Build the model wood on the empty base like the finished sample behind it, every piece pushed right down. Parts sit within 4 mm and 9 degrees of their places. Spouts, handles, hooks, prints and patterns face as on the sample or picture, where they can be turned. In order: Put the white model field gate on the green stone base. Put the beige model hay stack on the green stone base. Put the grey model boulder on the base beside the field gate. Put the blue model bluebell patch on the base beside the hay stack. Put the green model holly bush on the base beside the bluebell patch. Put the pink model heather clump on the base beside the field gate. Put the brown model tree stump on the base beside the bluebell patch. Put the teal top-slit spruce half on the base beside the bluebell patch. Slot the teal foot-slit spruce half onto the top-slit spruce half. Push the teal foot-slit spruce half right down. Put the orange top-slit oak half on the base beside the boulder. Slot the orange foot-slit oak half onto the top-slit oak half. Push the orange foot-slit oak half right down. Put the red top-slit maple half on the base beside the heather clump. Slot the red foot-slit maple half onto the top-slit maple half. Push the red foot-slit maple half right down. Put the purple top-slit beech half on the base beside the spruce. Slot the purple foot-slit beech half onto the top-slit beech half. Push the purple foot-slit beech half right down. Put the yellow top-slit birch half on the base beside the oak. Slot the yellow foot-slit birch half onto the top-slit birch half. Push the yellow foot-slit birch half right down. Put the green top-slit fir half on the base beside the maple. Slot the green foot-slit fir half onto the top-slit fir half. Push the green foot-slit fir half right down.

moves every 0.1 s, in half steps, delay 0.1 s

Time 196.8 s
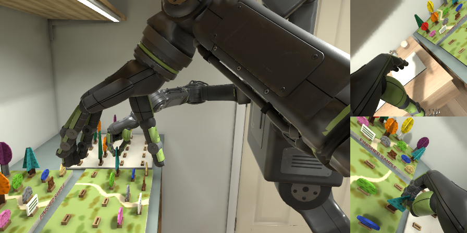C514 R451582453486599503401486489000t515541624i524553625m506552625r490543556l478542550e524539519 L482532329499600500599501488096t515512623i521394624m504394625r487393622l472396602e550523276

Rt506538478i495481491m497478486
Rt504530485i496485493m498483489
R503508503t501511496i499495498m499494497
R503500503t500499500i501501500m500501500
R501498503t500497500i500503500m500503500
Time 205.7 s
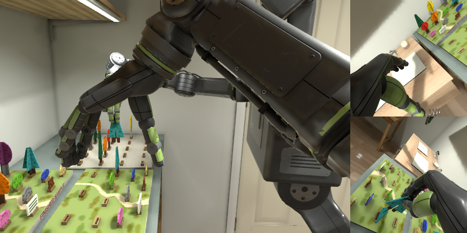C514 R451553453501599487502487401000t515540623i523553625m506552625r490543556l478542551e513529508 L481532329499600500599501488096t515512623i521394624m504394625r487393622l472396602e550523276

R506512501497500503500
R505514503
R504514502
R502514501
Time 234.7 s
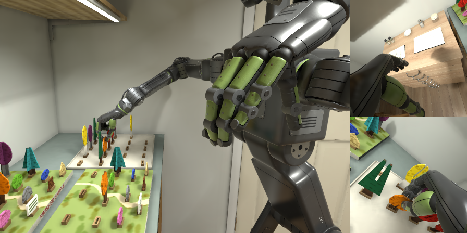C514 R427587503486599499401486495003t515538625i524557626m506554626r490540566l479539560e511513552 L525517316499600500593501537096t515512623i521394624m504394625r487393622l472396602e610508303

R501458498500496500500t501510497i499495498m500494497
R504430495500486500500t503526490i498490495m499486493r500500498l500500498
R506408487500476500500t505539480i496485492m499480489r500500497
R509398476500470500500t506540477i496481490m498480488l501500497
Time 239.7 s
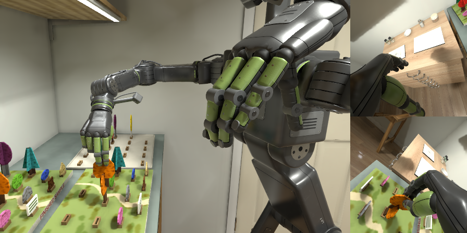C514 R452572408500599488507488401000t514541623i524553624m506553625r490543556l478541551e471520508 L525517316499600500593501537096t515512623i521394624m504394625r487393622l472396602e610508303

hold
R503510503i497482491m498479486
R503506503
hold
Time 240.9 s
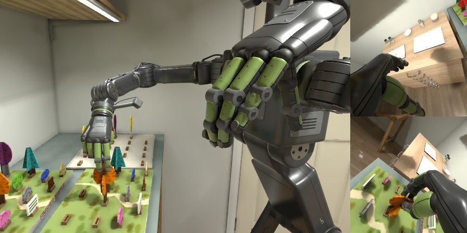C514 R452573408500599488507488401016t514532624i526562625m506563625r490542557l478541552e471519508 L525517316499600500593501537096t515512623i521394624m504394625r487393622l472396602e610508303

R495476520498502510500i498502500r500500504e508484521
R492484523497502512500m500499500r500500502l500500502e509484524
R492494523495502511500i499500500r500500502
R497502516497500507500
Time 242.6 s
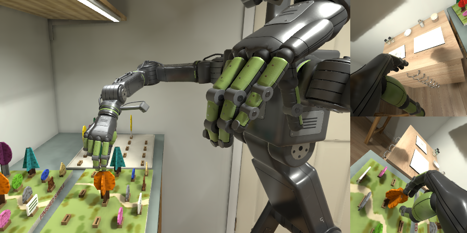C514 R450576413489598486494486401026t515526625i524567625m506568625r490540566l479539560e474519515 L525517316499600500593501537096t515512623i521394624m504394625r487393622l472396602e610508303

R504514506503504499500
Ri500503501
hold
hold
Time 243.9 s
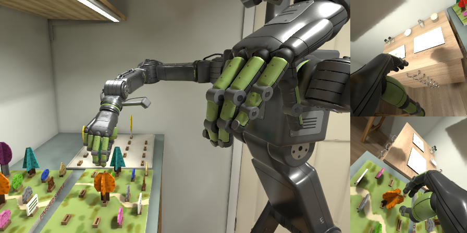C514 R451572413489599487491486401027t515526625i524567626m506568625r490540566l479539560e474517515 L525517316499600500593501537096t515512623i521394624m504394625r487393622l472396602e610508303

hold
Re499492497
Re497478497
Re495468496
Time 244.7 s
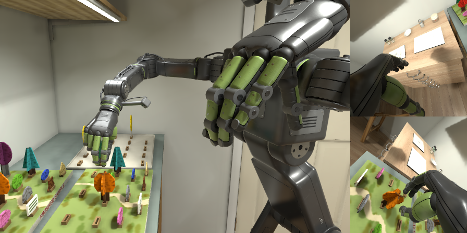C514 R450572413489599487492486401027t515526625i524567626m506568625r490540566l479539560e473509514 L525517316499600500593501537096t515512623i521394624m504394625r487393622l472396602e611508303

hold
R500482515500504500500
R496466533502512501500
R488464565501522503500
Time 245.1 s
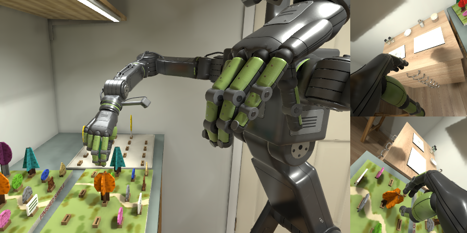C514 R450569415489599488489486402027t515526625i524567626m506568625r490540566l479539560e475507517 L525517316499600500593501537096t515512623i521394624m504394625r487393622l472396602e611508303

R482476591501528503500
R479488607502534501500
R479496609502536501500
R478500606504538502500
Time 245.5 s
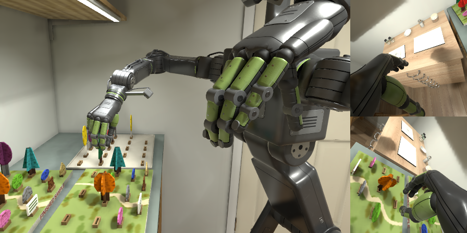C514 R446565434485598492468487406027t515526625i524567626m506568625r490540566l479539560e486508533 L525517316499600500593501537096t515512623i521394624m504394625r487393622l472396602e611508303

R477500602504538502500
R479498598503538503500
R480498596503538503500
R481498595504536502500
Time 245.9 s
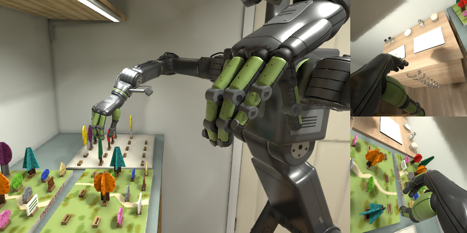C514 R441565456481598498443487419027t515526625i524567626m506568625r490540566l479539560e499510545 L525517316499600500593501537096t515512623i521394624m504394625r487393622l472396602e610508303

R479498594504538502500
R479498594504538502500
R479498594503538503500
R478498596501538503500
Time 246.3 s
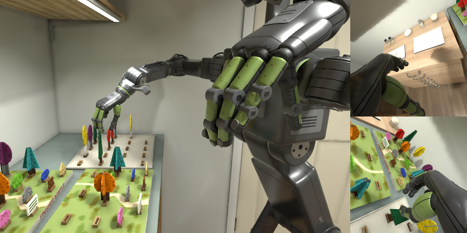C514 R436565477481598505423488437027t515526625i524567626m506568625r490540566l479539560e510512551 L525517316499600500593501537096t515512623i521394624m504394625r487393622l472396602e610508303

R480500596502538501500
R479500598504538502500
R476498599503536503500e534510511
R475502603503538503500e530514512 Le496504498
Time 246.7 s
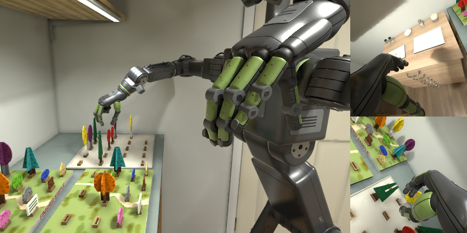C514 R432565498482598512409488461027t515526625i524567626m506568625r490540566l479539560e518513555 L525517316499600500593501537096t515512623i521394624m504394625r487393622l472396602e610508303

R477510602504538502500
R478524596504534502500
R481540584502530501500
R488544554502522501500
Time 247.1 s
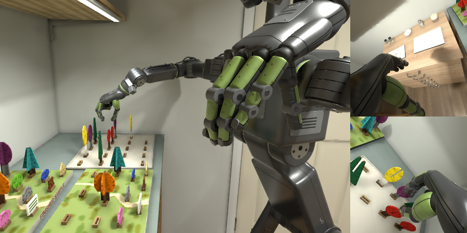C514 R427569520484597518402487486027t515526625i524567626m506568625r490540566l479539560e521514556 L525517316499600500593501537096t515512623i521394624m504394625r487393622l472396602e610508303

R495540524502514501500
R499526506
hold
hold
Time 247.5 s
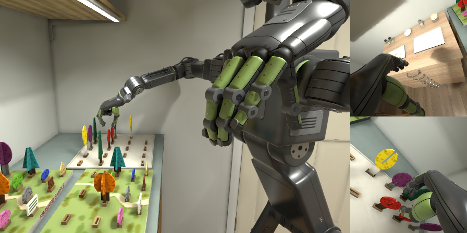C514 R426577525486597520401487495027t515526625i524567626m506568625r490540566l479539560e520514556 L525517316499600500593501537096t515512623i521394624m504394625r487393622l472396602e610508303

hold
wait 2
R502498496
hold
hold
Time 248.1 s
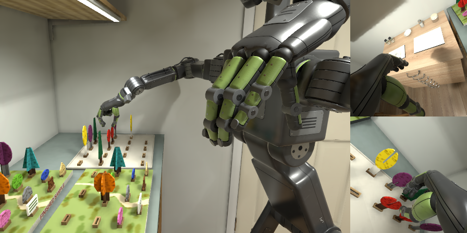C514 R426577525486597520401486494027t515526625i524567626m506568625r490540566l479539560e520514556 L525517316499600500593501537096t515512623i521394624m504394625r487393622l472396602e610508303

hold
R503512499t500506500i500494500m500495500
R504526500
R504532500t500506500i500494500m500495500
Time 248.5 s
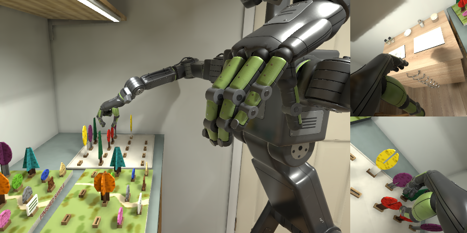C514 R426579525486597520401487494022t515528625i524564626m506565625r490540566l479539560e519514555 L525517316499600500593501537096t515512623i521394624m504394625r487393622l472396602e610508303

R502528501t500506500i500494500m500495500
R502520501t500505500i500494500m500495500
R501512498t500505500i500494500m500495500
R501506498t500506500i499493500m500495500
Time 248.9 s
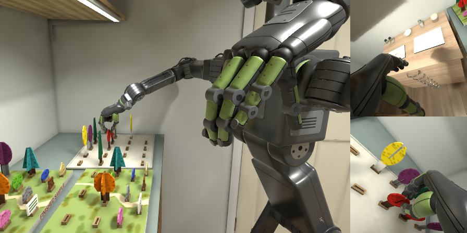C514 R426584525486597520401487494008t515535625i524557626m506559625r490540566l479539560e518514555 L525517316499600500593501537096t515512623i521394624m504394625r487393622l472396602e610508303

R502502501t500506500i499494500m500495500
Rt500506499m500495500
Rt500504499i499495499m500499500
R502500501500502500500t502519492i497488495m499493495r500501498l500501499
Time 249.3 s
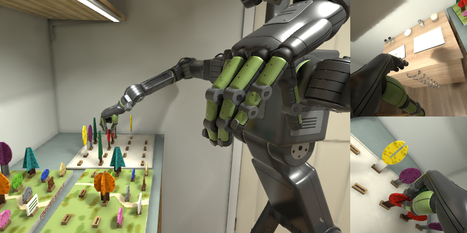C514 R426585525485597520401486494001t515538625i524553627m506554626r490540566l479539560e518514555 L525517316499600500593501537096t515512623i521394624m504394625r487393622l472396602e610508303

R500496500t504534483i495481491m499486491r500500497l501500497
R501482498t506543474i493477488m498481488r500500497
R502460496m498482489r500500497l501501497
R502434490i493477488r500500497l501501497
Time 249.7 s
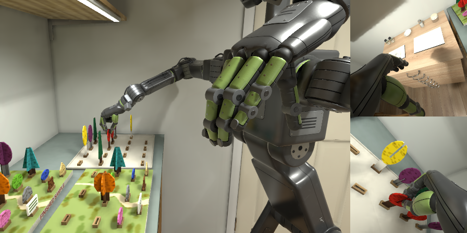C514 R426583525486597520401487495000t515540624i525552626m508554625r490540564l479539557e519514555 L525517316499600500593501537096t515512623i521394624m504394625r487393622l472396602e610508303

R506414477i492478489m497481489r500500497
R510410458t508541475m498481488r500500497l500500498
R513416438
R516430422r500501497l500500498
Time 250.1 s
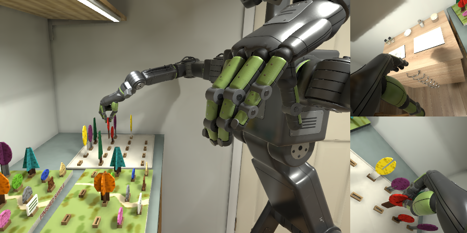C514 R428566518486597520401486495000t514541624i525552626m506554625r490540560l479540554e519513555 L525517316499600500593501537096t515512623i521394624m504394625r487393622l472396602e610508303

R519442412
R520454404
R520464399r499501498l500501499e432478466 Le500498500
R522472395
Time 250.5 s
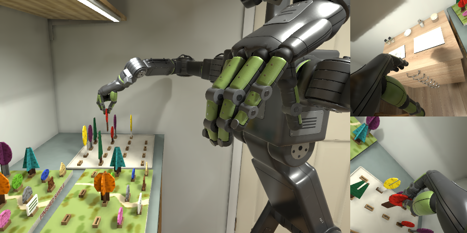C514 R431554498486597519401486495000t514541624i525552626m506554625r491541558l479540552e508511550 L525517316499600500593501537096t515512623i521394624m504394625r487393622l472396602e610508303

R521476397502502501500
R524488395i492477488r500501499l500501499
R522488395
R522490395
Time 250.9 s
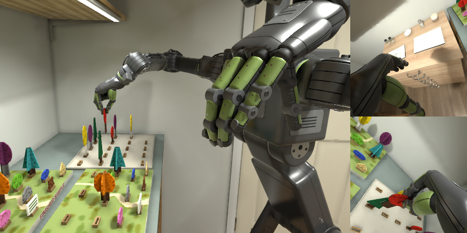C514 R435550476485597520401486496000t514541624i525552626m506554625r490542556l478541551e491505538 L525517316499600500593501537096t515512623i521394624m504394625r487393622l472396602e610508303

R523494396e428472412
R523496396e434472408
R523496396e440478400
R522498395e447484394
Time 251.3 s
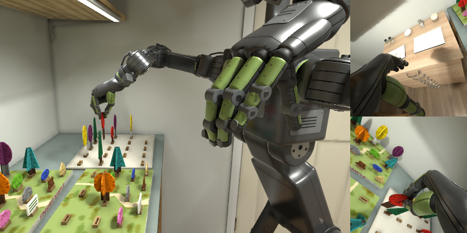C514 R440549453486597520401486496000t514541624i525552626m506554625r490542556l478542551e476499518 L525517316499600500593501537096t515512623i521394624m504394625r487393622l472396602e610508303

R522500395499502497500t509541475r500501500e455488387
R522500395e464492387
R523502396500500500500e473496386
R523504398e482500386
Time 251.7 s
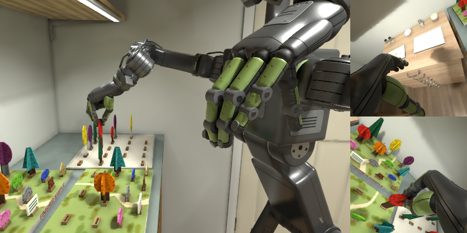C514 R444550429487597520401487497000t514541624i525552626m506554625r490543556l478542551e468497494 L525517316499600500593501537096t515512623i521394624m504394625r487393622l472396602e610508303

R523510398e489506389
R520516399e497510391
R520524399e504520390
R520536404e511528395
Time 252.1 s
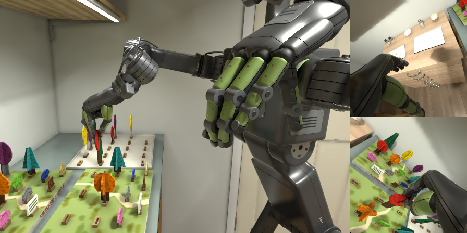C514 R448553407487597520401487497000t514541624i525552626m506554625r490543556l478542551e467500470 L525517316499600500593501537096t515512623i521394624m504394625r487393622l472396602e610508303

R520548413497502501500e516532402
R517564431e517542420
R513574449e516544441
R506566472
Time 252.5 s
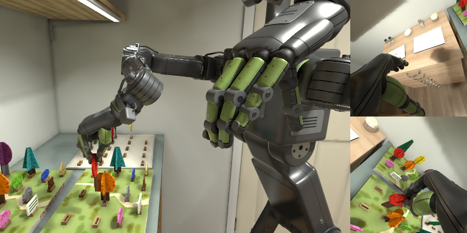C514 R452565389487597520401487498000t514541624i525552626m506554625r490543556l478542551e471507453 L525517316499600500593501537096t515512623i521394624m504394625r487393622l472396602e610508303

R504550491
R500522500t510541475i492476487
hold
hold
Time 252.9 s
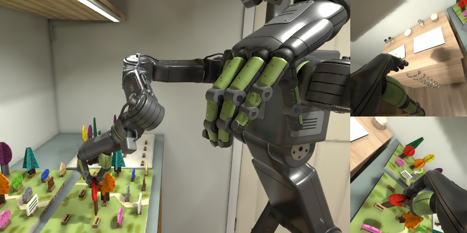C514 R452574386487597520401487498000t515541624i525552626m506554625r490543556l478542551e472512451 L525517316499600500593501537096t515512623i521394624m504394625r487393622l472396602e610508303

hold
hold
hold
R501496507
hold
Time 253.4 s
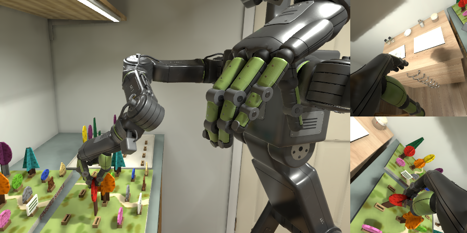C514 R453574386487597520401487498000t515541624i524552626m506554625r490543556l478542551e471512451 L525517316499600500593501537096t515512623i521394624m504394625r487393622l472396602e610508303

hold
hold
R502506501497510501500
R505514498497518503500
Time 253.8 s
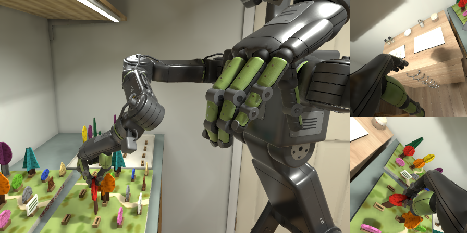C514 R452574386487597520401487501000t515541624i524552626m506554625r490543556l478542551e472512451 L525517316499600500593501537096t515512623i521394624m504394625r487393622l472396602e610508303

R505516498497514501500
R502514501500506500500
R500510504
R501508503
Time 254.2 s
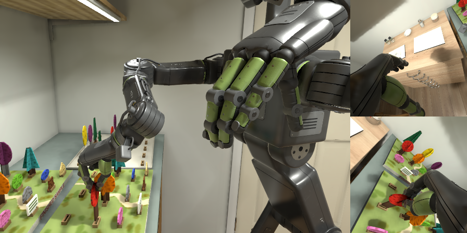C514 R453578386488597520401486507000t515541624i524552626m506554625r490543556l478542551e473515448 L525517316499600500593501537096t515512623i521394624m504394625r487393622l472396602e610508303

R501508503
R501510503
R503512503
R503514503
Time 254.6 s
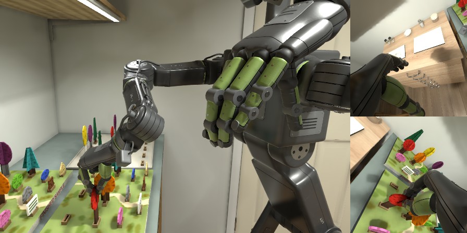C514 R453580386488597520401486507000t515541624i524552626m506554625r490543556l478542551e473517448 L525517316499600500593501537096t515512623i521394624m504394625r487393622l472396602e610508303

R503520503
R503524503
hold
R503516503
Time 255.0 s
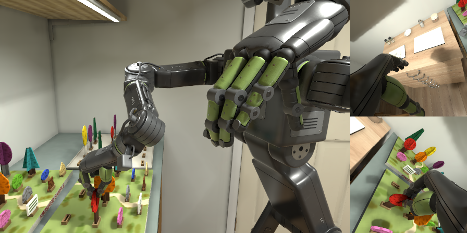C514 R453582386487597519401485507000t514541624i524552626m506554624r490543556l478542551e473518448 L525517316499600500593501537096t515512623i521394624m504394625r487393622l472396602e610508303

hold
hold
R503506503t509533483i494481491m499485492
R500500504t503512496i498494498m500495498
R500498504t500499500i500501500m501501500
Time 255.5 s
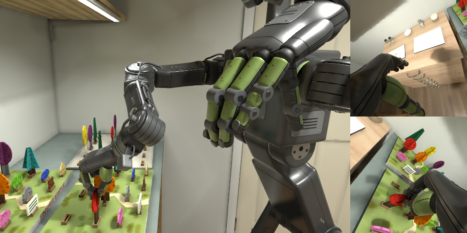C514 R453582386487597520401486507000t514540624i525552626m503554625r490543556l478542551e473518448 L525517316499600500593501537096t515512623i521394624m504394625r487393622l472396602e609508303

R500494504t500497500i499504500m503503500
R503478503t500496499i500506500m501505499e500484500
R502456505t500486499i499513499m500516500r500498503l500498504e497470505
R500438515i500514499m500513500r500498506l500499503e492462516 Le502500501
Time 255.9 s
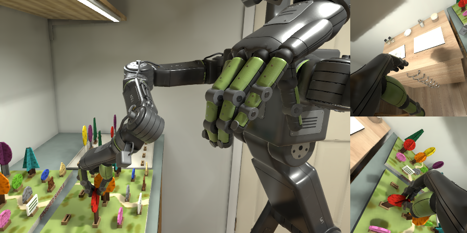C514 R453577386488597520401486507010t514534624i524559626m506561624r490543557l478541552e473514449 L525516316499600500593501537096t515512623i521394624m504394625r487393622l472396602e611507303

R496434533t501491500i500509499m500506500r500499504l501498506e486462535
R489444563497498501500m500499500r500500502e479464561
R486456588t501501500r500500502l500500503
R483476604496498498500m500499501l500500502
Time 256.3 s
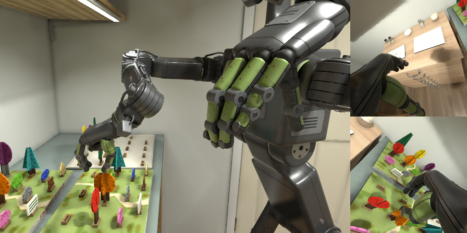C514 R451566398487597518401485506027t515525624i524568625m506567625r490541561l479539557e468507462 L525517316499600500593501537096t515512623i521394624m504394625r487393622l472396602e610508303

R481488608496498498500r500500502l500500502
R481494608498498499500r500500502e493488611
R484498607498498499500t500500501r500500502
R484498607498498499500r500500502
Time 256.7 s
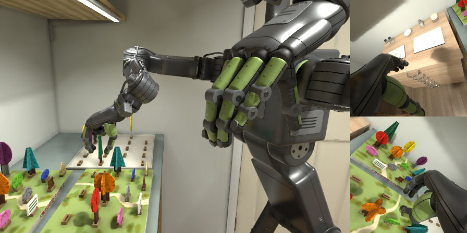C514 R447564420487598515401486505026t515526624i524567625m506567626r490541564l478539559e466505486 L525517316499600500593501537096t515512623i521394624m504394625r487393622l472396602e610508303

R483498609497498501500
R481498608496496500500r500499501e531498620
R481498608r500499501e541496618
R482498606496498498500e551502614
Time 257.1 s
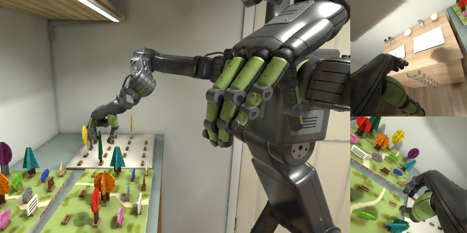C514 R443564443487598513401486503026t515526625i524567625m506567626r490540566l479539559e473505512 L525517316499600500593501537096t515512623i521394624m504394625r487393622l472396602e610508303

R484500607496498500500e563508612
R484498607496498500500
R482498606496496500500
R482500606
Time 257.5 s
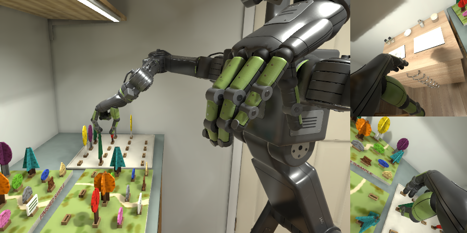C514 R439564466487599509401487501026t515526625i524567625m506567626r490540566l479539559e488507535 L525517316499600500593501537096t515512623i521394624m504394625r487393622l472396602e610508303

R481498608496498500500
R482498606496498500500
R482498606496498500500
R482498606497496501500
